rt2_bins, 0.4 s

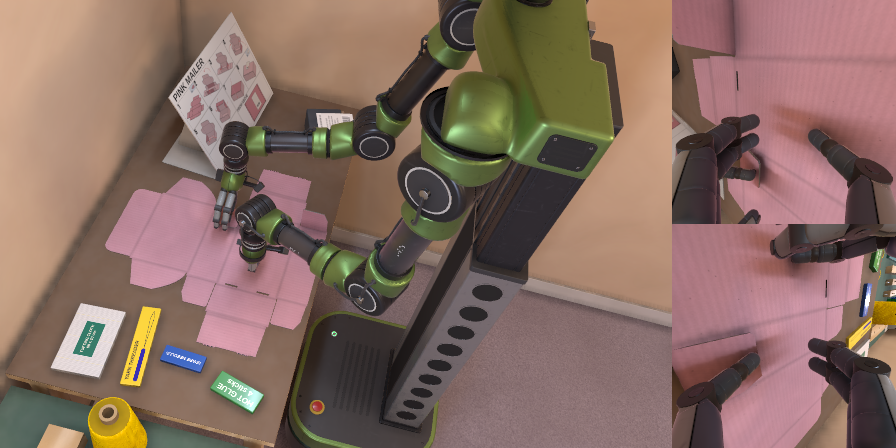R 523 -72 53, 0 63 -77, 0 77 63, 52, tips 0 -35 146, 12 34 147, -12 34 147. L 412 -28 38, 0 -56 -83, 0 83 -56, 53, tips 0 35 145, 12 -35 146, -12 -35 146. Base. Camera 213 877 1372, 1 -62 -79, -97 -20 14

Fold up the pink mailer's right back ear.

0 128 129 126 130 129 128 150 128 128 128 128 128 128 128 128 128 128 128 128 128 128 128 96 128 128 128 128 128 128 128 128 128 128 128 128
